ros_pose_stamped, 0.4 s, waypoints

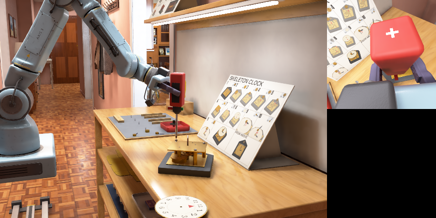R 585 -230 240, 73 -55 -41, -60 -80 0, 41. Base. Camera 171 -1254 387, 32 93 -19, 94 -33 0
pose: {position: {x: 0.5849, y: -0.2304, z: 0.2403}, orientation: {x: 0.796, y: -0.264, z: 0.517, w: 0.171}}
gripper: {position: 0.0415}
base: {forward: 0.0000, left: 0.0000, turn_left: 0.000}

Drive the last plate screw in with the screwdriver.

pose: {position: {x: 0.5847, y: -0.2311, z: 0.2308}, orientation: {x: 0.796, y: -0.263, z: 0.517, w: 0.172}}
gripper: {position: 0.0318}
